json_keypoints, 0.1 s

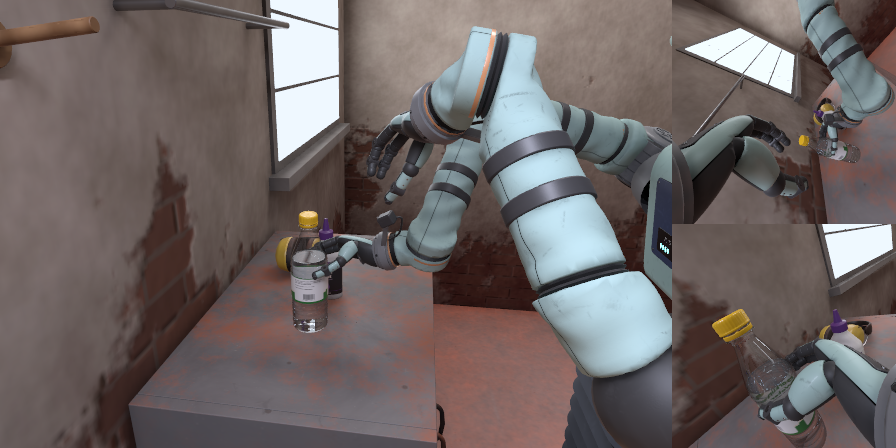R 662 9 1044, 81 47 -36, 50 -87 0, 50, tips 12 7 105, 18 69 105, 3 71 105. L 531 157 1234, 44 -14 -89, -37 88 -31, 44, tips 13 -11 104, 20 -67 105, 5 -67 105. Camera 488 734 1383, 17 -93 -33, -98 -18 -1
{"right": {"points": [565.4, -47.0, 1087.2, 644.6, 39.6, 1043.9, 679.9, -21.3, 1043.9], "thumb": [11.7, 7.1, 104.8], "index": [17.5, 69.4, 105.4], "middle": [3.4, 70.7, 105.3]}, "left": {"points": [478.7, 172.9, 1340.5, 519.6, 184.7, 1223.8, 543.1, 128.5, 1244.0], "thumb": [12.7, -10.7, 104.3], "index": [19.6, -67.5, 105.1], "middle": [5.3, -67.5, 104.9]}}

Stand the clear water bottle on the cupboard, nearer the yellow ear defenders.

{"right": {"points": [611.4, -55.6, 1088.7, 688.6, 29.9, 1045.3, 719.5, -15.8, 1045.3], "thumb": [15.9, 35.1, 99.9], "index": [16.4, 52.3, 102.3], "middle": [4.1, 60.0, 103.3]}, "left": {"points": [471.1, 186.1, 1345.6, 515.6, 197.3, 1230.3, 541.7, 143.3, 1252.9], "thumb": [13.1, -10.9, 104.3], "index": [19.6, -67.6, 105.1], "middle": [5.3, -66.9, 104.8]}}
